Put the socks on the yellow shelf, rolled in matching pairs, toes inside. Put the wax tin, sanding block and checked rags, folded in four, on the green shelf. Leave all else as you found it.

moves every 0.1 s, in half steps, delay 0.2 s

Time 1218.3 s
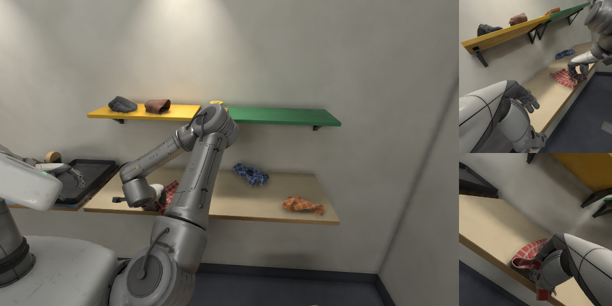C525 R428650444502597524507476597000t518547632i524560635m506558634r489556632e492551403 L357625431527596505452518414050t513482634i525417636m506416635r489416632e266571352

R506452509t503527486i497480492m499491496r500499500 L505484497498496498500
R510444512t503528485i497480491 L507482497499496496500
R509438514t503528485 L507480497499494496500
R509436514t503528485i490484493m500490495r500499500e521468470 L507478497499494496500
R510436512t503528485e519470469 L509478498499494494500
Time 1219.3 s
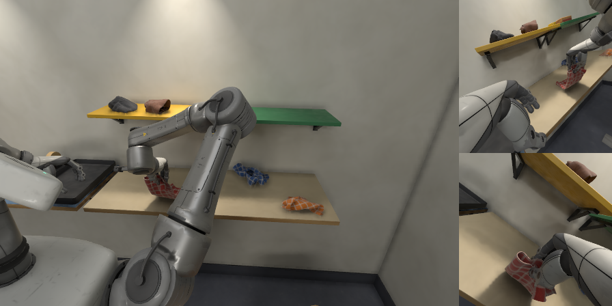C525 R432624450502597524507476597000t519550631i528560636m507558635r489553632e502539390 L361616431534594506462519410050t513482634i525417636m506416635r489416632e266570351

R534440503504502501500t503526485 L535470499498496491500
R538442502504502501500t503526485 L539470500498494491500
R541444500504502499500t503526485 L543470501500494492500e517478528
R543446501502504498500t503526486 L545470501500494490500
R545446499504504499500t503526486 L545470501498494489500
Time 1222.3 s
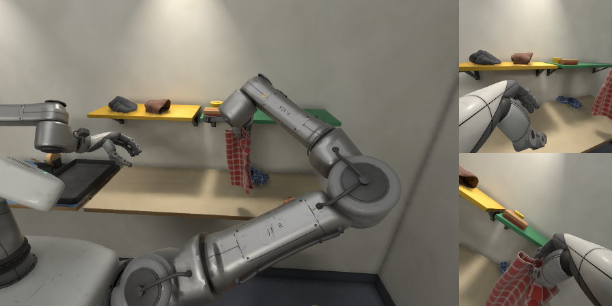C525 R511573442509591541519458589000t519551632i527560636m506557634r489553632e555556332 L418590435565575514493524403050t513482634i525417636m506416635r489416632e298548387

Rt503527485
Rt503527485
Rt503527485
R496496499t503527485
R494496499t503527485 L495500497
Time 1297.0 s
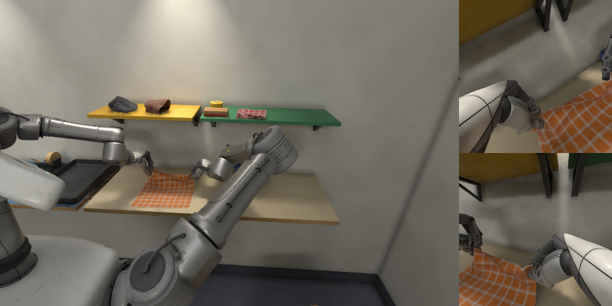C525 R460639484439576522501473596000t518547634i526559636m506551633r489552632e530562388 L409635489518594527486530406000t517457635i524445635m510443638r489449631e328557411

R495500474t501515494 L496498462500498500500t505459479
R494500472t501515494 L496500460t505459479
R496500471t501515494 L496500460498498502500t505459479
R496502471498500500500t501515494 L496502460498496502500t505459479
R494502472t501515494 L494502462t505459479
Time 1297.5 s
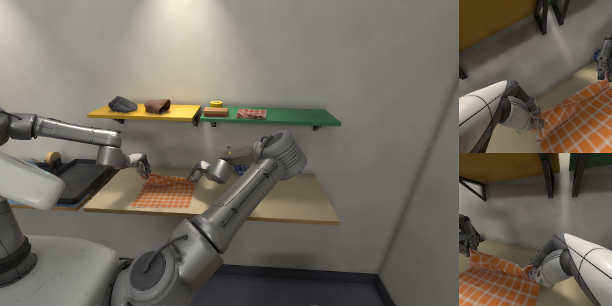C525 R459639477439576521500474596000t518547634i526559636m506551633r489552632e536565384 L409635479518595527488529405000t517457635i524445635m509443638r489449631e325555409

R494500472t501515494 L494502462500498500500t505459479
R496502472t501515494 L495500464500498500500t505459479e501492496
R496502472t501515494 L497502465t505459479e503492496
R494504472498500502500t501515494 L497508465500498500500t505459479
R494508472t501515494 L495514464t505459479
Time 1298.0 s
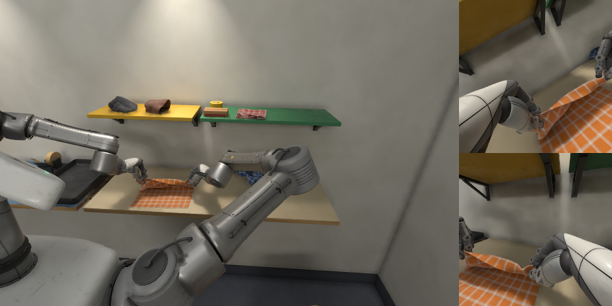C525 R459640471439577520500474597000t518547634i526559636m506551633r489552632e543572379 L408636470517595527490529405000t517457635i524445635m509443638r489449631e324553407

R494510472t501515494 L493516464498498500500t505459479
R496512471t501515494 L495518464498498500500t505459479
R496512471t501515494 L497518465498498502500t505459479
R495512474t501515494 L496518469498498502500t505459479
R496510479498500500500t501515494 L496518471t505459479
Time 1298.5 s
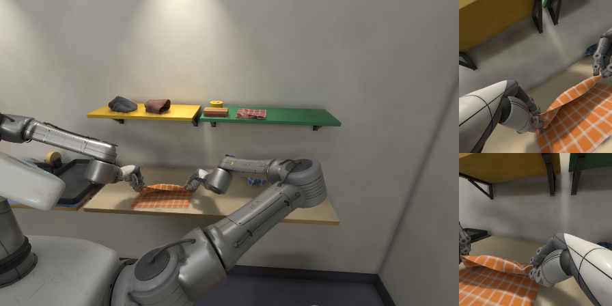C525 R458643464439576520500475597000t518547634i526559636m506551633r489552632e548579375 L407641461517595527492528404000t517457635i524445635m509443638r489449631e324554408

R496508481t501515494 L495516476500498500500t505459479
R497506485t501515494 L496512481t505459479
R498504489t501515494 L499506487t505459479
Rt501515494 Lt505459479
Rt501515494 L498500498t505459479
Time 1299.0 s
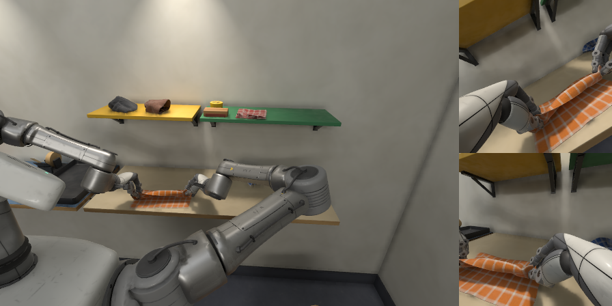C525 R458645460439577519500476597000t518547634i526559636m506551633r489552632e550581373 L406644455516595527493528404000t517457635i524445635m509443638r489449631e324555409

Rt501515494 Lt505459479
R496498497t501515494 Lt505459479
R496498497500500498500t501515494 L498498498498500500500t505459479
R496500499499502494500t501515494 L498500498498500502500t505459479
R498502502500502492500t501515494 L498502498498498502500t505459479
R498502502498502489500t501515494 L498504498498498502500t505459479
R498502502499504487500t501515494 L498506498497498504500t505459479
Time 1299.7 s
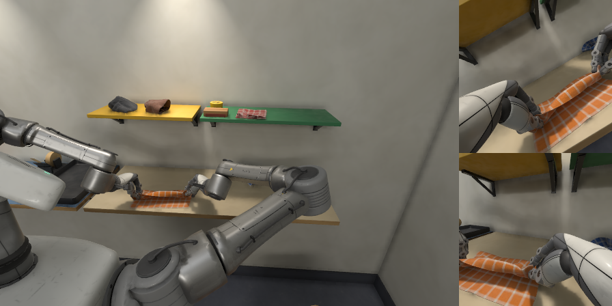C525 R458645460441578519501477597000t518547634i526559636m506551633r489552632e550581374 L407645455515595525493527404000t517457635i524445635m509443638r489449631e325555409

R496500501499504487500t501515494 L499506496497498504500t505459479
R498502502499504485500t501515494 L499506496497498504500t505459479
R497502504497502485500t501515494 L498504498495498503500t505459479
R495502503497502485500t501515494 L500504498t505459479
R495502503499504487500t501515494 L500504498498500502500t505459479
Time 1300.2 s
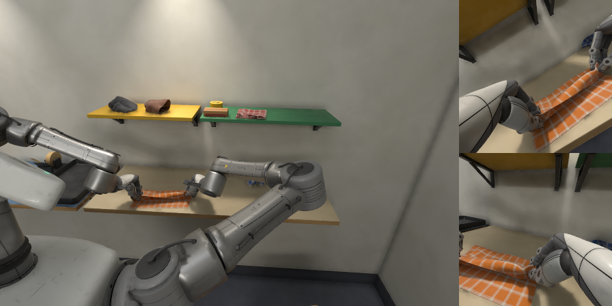C525 R458647461451585520501478598000t518547634i526559636m506551633r489552632e547579377 L407647454512597523494524403000t517457635i524445635m509443638r489449631e327555410

R498502502498502489500t501515494 L498504498498500502500t505459479
R498500500500502492500t501515494 L498502498498500502500t505459479
R498500500t501515494 Lt505459479
R498500498500500498500t501515494 L498500498t505459479
Rt501515494 Lt505459479
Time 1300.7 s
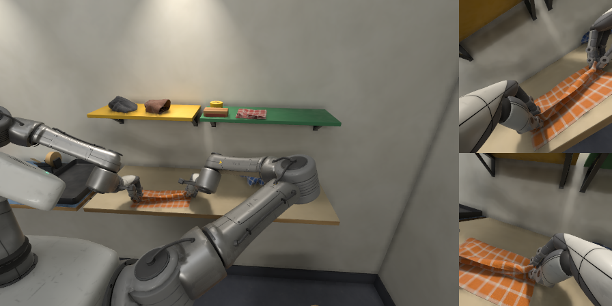C525 R458648462459589519501479598000t518547634i527559636m506551633r489552632e545578380 L407648454511597520494521402000t517457635i524445635m509443638r489449631e328556411

Rt501515494 Lt505459479
Rt501515494 Lt505459479
Rt501511496i497491497m500502501r500503500 Lt505459479
R499498496t498495499i498504499m500509501r500512501 Lt505459479
R497496495t497480500i499516500m501521502r500523500 Lt505459479
R497496493498500498500t496476501i500519499m501525503r500524500 Lt505459479
R498496491t496477501i500517500m500516501 Lt505459479
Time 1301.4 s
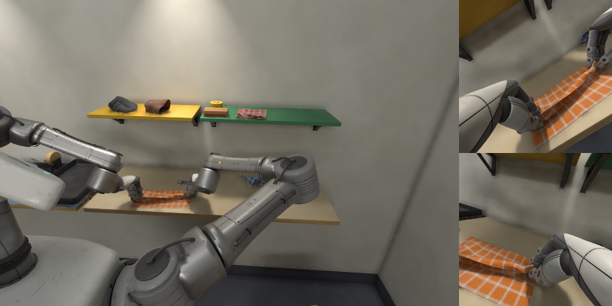C525 R458648462460589519500479598000t518546633i525561636m506555634r489559632e545577380 L407648454511597520494521402000t517457635i524445635m509443638r489449631e328556411

R498494491t498489500i500508499m499510500r500508499 Lt505459479
R498494491 Lt505459479
R498494491500502498500 Lt505459479
R498496491498502498500 Lt505459479
R496494491498500498500 Lt505459479
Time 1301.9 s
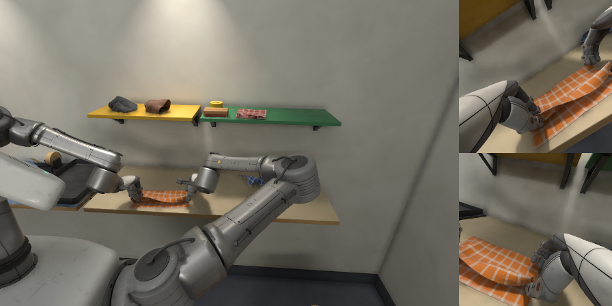C525 R458647460461590519500480598041t514522634i525580635m506579636r489580631e545577379 L407648454511597520494521402000t517457635i524445635m509443638r489449631e328556411

R496494489 Lt505459479
R498496489 Lt505459479
R500496492498500498500 Lt505459479
R499496494 Lt505459479
R497496495 Lt505459479
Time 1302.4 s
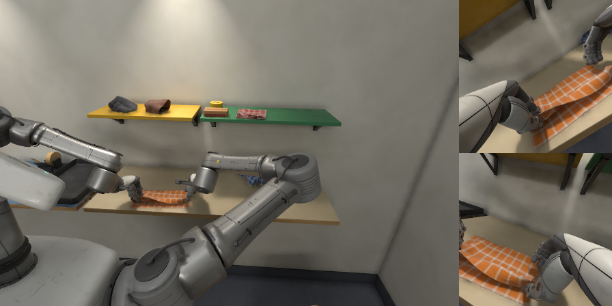C525 R458647458462591518500481598042t514521634i525580635m506579636r489580631e545575378 L407648454511597520494521402000t517457635i524445635m509443638r489449631e328556411

R497498493 Lt505459479
Lt505459479
Lt505459479
Lt505459479
Lt505459479
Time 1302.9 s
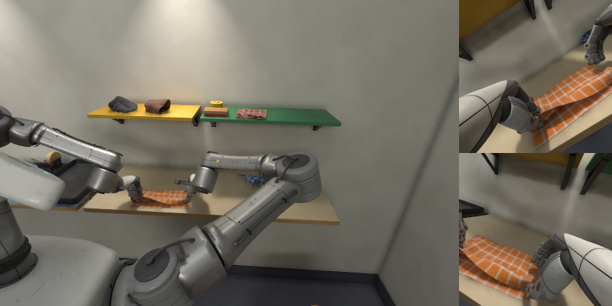C525 R458646457463591517500481598042t514521634i525580635m506579636r489580631e545575378 L407648454511597520494521402000t517457635i524445635m509443638r489449631e328556411

Lt505459479
R498498500500500498500 Lt504466483i497515492m496512493r500496501
R498498502503502496500 L499498496t500489494i500498499m498498497r500488501
R497498504503502495500 L499496494t497515499i500483501m498483498r500477502e508494500
R497498504504502493500 L500496492t496524500i499477501m500480499r500478500e508494500
R499498504506502491500 L498496491t495528500i499476499m499483499
R499500506506502489500 L496496491t498514500i499488500m499490500r500491498
R497502505506502489500 L498494491t499504500i499496500r500495499
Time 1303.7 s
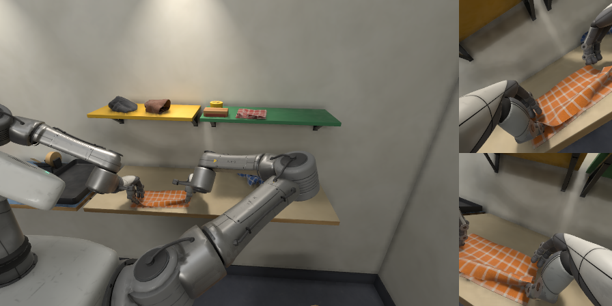C525 R458646458468592521501478598042t514521634i525580635m506579636r489580631e544575380 L407648453511597520494521402035t514475634i525424636m507424636r489425632e329554410

R497500505506502491500 L498496491t500499500
R497500505506502491500 L498496491i500501500
R497502505506502493500 L498494491
R497504504504502493500 L498494491
R497506504504502493500 L498496489
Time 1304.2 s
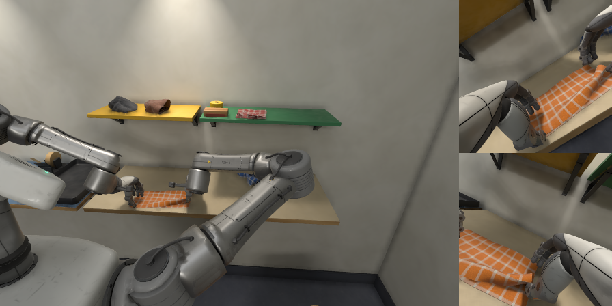C525 R458647461476593526500473596042t514521634i525580635m506579636r489580631e541575383 L406647451511597520494521402042t514478634i525420636m506420635r489420631e328554410

R497504504504502493500 L498496489
R497504504504502493500 L500496490
R495504503503502495500 L500496492
R496504501503502496500 L499496494
L497496495
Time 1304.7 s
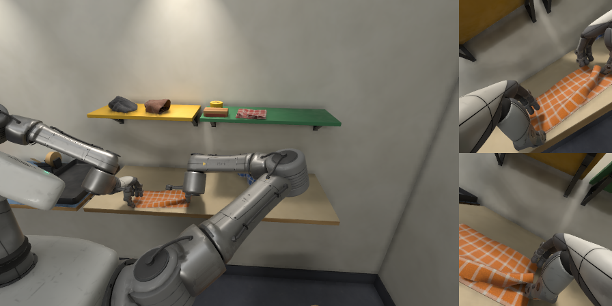C525 R458649462482594529500470595042t514521634i525580635m506579636r489580631e539576386 L406646449511597520494521402042t514478634i525420636m506420635r489420631e328553409

hold
hold
hold
R503500496501498504500
R508500493502496509500
R510500490501496513500
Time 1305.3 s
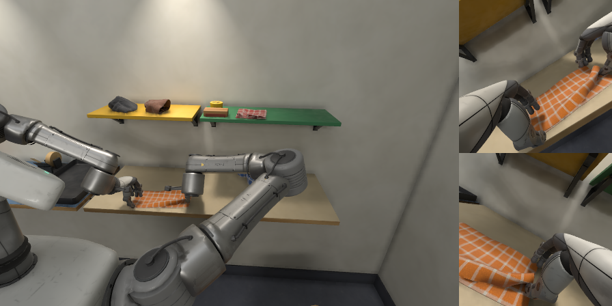C525 R458649462482594530500470595041t514522634i525580635m506579636r489580631e539577386 L406646449511597520494521402042t514478634i525420636m506420635r489420631e328553409

R512498490501496516500t500498501
R514498491500494520500
R514498493500494520500
R513498495502494519500
R513498499502492519500t500498500
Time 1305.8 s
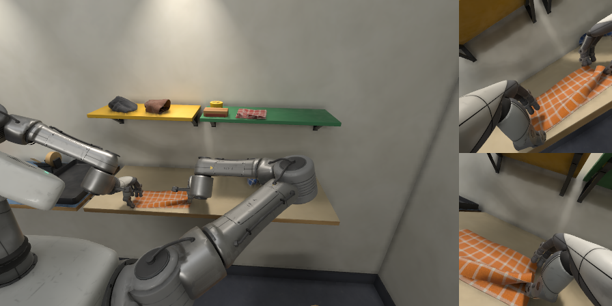C525 R460649460468590529501470595041t514523634i525580635m506579636r489580631e546579378 L406646449511597520494521402042t514478634i525420636m506420635r489420631e328553409

R514500501502492519500t500498500
R514500501502492521500
R514502503502490521500
R511502504504490521500
R511502504502492519500
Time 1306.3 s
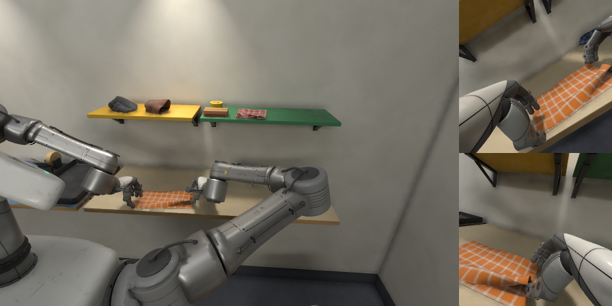C525 R463649460450582527500469595042t514522634i525580635m506579636r489580631e551583372 L406646449511597520494521402042t514478634i525420636m506420635r489420631e328553409

R511502504503492517500
R509502506503494513500
R505500503502496509500
R502500500501498504500
R500500500t500498500
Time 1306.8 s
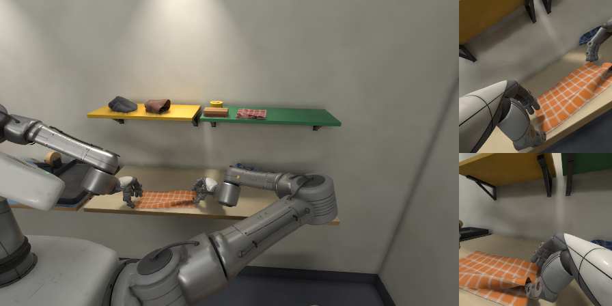C525 R466649462437573525498466594041t514522634i525580635m506579636r489580631e554586369 L406646449511597520494521402042t514478634i525420636m506420635r489420631e328553409

hold
hold
R501498496
R503494495
R505494495
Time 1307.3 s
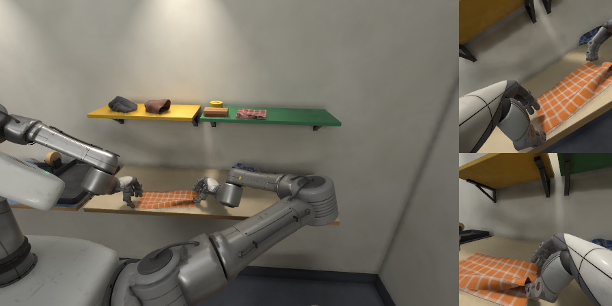C525 R466649462435572524497466594041t514522634i525580635m506579636r489580631e554586369 L406646449511597520494521402042t514478634i525420636m506420635r489420631e328553409

R505494495
R509496498t500501500
R511496498
R512498501
R510498500
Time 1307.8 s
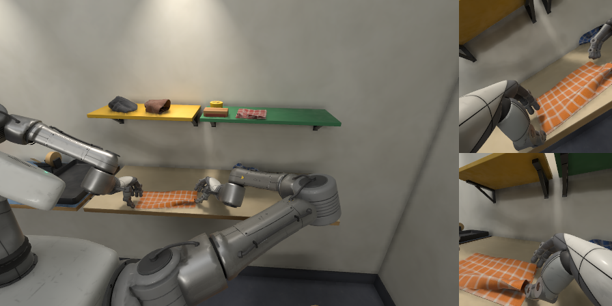C525 R469648461436572524497466594042t514521634i525580635m506579636r489580631e554584367 L406646449511597520494521402042t514478634i525420636m506420635r489420631e328553409

hold
hold
hold
R495492495497500495500 L491494496
R491488492494502491500 L481490492500502500500
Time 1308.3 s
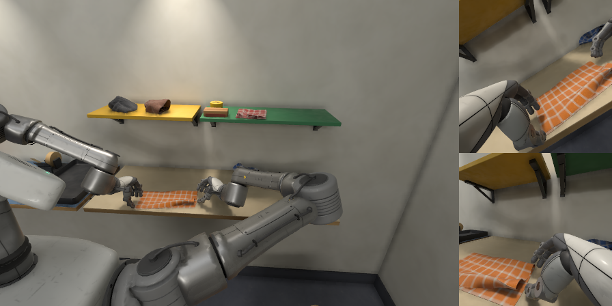C525 R471648462436572524497466594042t514521634i525580635m506579636r489580631e554583367 L406646449511597520494521402042t514478634i525420636m506420635r489420631e328553409

R488484487491504486500 L471486490500504498500
R489482485489504483500 L468484489499506496500
R487480483486504479500 L464480488499508496500
R487480483485504476500e433392525 L460478485499508496500
R487482483485504474500e419388526 L456478485501508496500
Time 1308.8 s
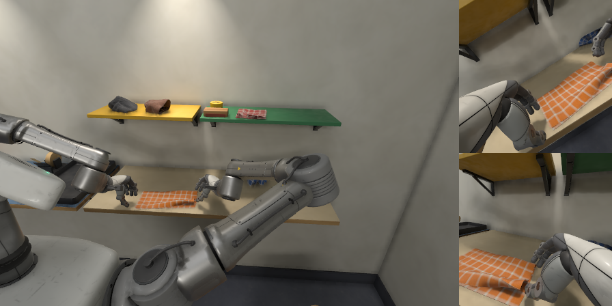C525 R469645459446582519496475597042t514521634i525580635m506579636r489580631e547566370 L400643447513597519490521403042t514478634i525420636m506420635r489420631e318551404

R485484483485502474500 L456480485501510496500
R483488482485502474500 L458480485499510496500
R483490484485502474500e392408526 L458480485498510498500
R481492486483502472500e422444520 L457480483496512497500
R478492487482500470500e457478520 L455480480496514497500
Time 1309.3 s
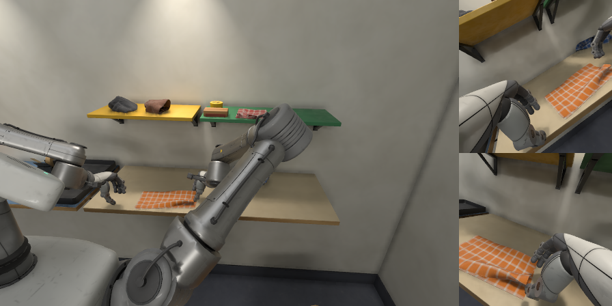C525 R466642454466594509495489599042t514521634i525580635m506579636r489580631e525540375 L389638443518597518483521404042t514478634i525420636m506420635r489420631e302550392

R473496484480498469500e473496523 L455480480496516497500
R469498481478498471500e476504528 L453480480496516497500
R471498482481498474500e478510528 L451480481496516497500
R475496484485496476500e482512527 L453480482496516497500
R484498488489498483500e489514522 L457480483496514499500
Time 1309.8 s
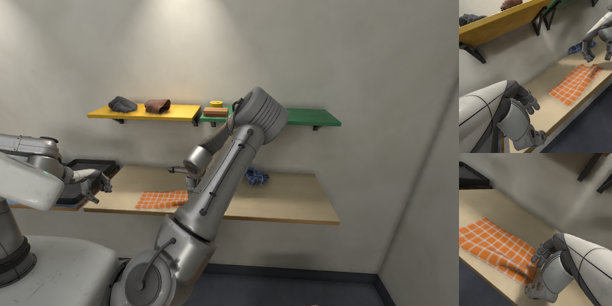C525 R461641450493599491494508599042t514521634i525580635m506579636r489580631e516537379 L377633438523597512470519407042t514478634i525420636m506420635r489420631e285552376

R491500494494498491500e496514518 L463482484496512499500
R497504495e501514513 L466484487498512498500
R501512496e506516511 L466484489500512498500
R501518496500500500500e507520514 L466486489500510498500e465538462
R501522496e507522516 L468486487498508500500
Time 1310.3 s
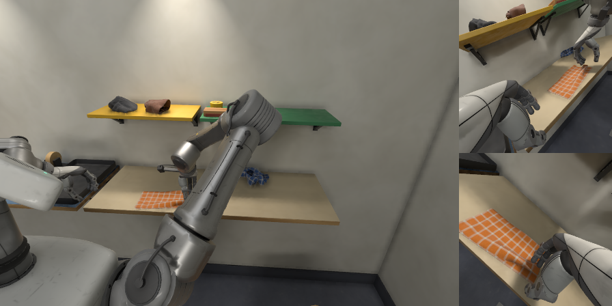C525 R459642448501599486494514599042t514521634i525580635m506579636r489580631e515539383 L366628434525596508459518410042t514478634i525420636m506420635r489420631e275558361

R501524496e507522516 L470490488498508500500
R502524498e505522515 L473490490498508500500
R502520498e507522514 L479490492500508500500
R500514498e508520512 L485492493
R503508496 L491494494500502500500
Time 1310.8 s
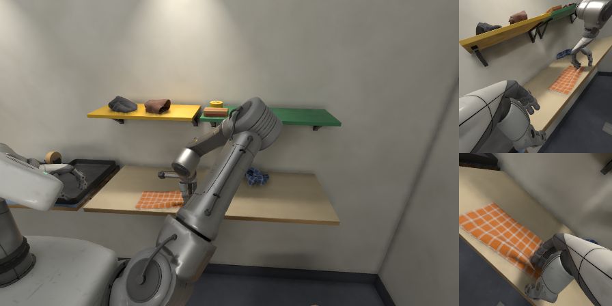C525 R459648448501599486494514599042t514521634i525580635m506579636r489580631e517545386 L358625432526596505453517414042t514478634i525420636m506420635r489420631e268565352

R502502498
L502498498
hold
hold
hold
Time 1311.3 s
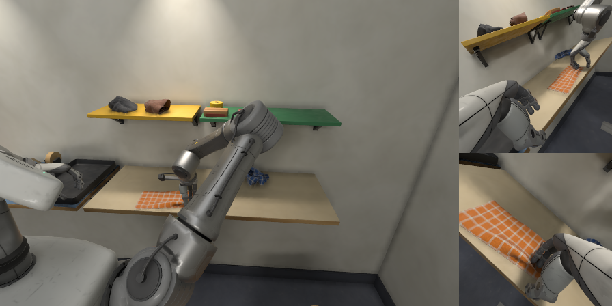C525 R459650448501599486494514599042t514521634i525580635m506579635r489580631e518546387 L357625431527596505452517414042t514478634i525420636m506420635r489420631e268566351

hold
R505500497 L505498497
hold
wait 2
R500490500502502500500t500499500i500501501m500502500r500502500e504504501
R500480502504504501500t499496500i500504501m501506500r500505500e509504498
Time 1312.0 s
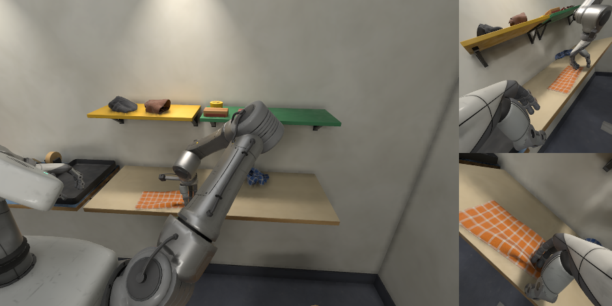C525 R459650448501599486494514599042t514521634i525580635m506579635r489580631e518546387 L357625431527596505452517414042t514478634i525420636m506420635r489420631e268566351

R498474502506506501500t499492500i500508500m500509500r500508500e507502495
R496474501506508499500r500507500e503500496
R495478503506510499500e494496501
R493484505506512499500e485490505
R486488507506516499500e471488512
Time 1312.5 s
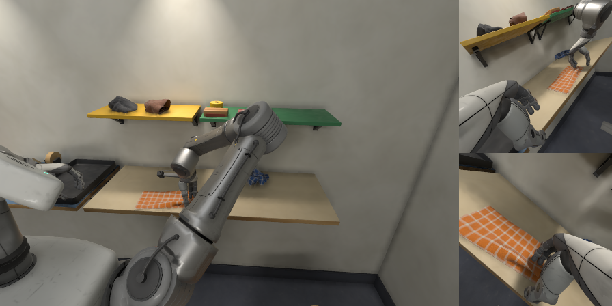C525 R458645449501599490499510599057t513514634i525588635m506588636r489588631e519545385 L358625431527596505452517414042t514478634i525420636m506420635r489420631e268566351

R479490510506520499500e459488518
R471492510504524499500e448486524
R467494511504528499500
R462494514506532499500
R460494516506534499500
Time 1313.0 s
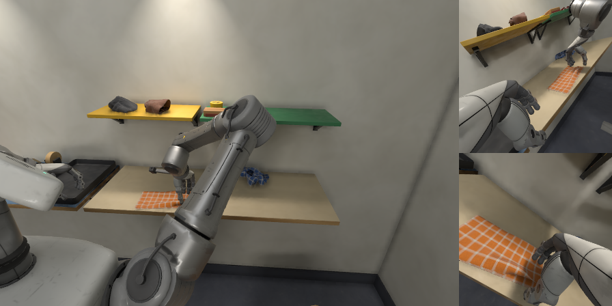C525 R453642452500600495517505598058t513514634i525588635m506588636r489589631e508542390 L357625431527596505452517414042t514478634i525420636m506420635r489420631e268566351

R460496514504534499500
R463498513504534499500
R465498511504532499500
R467498511502530498500
R469498510502532498500
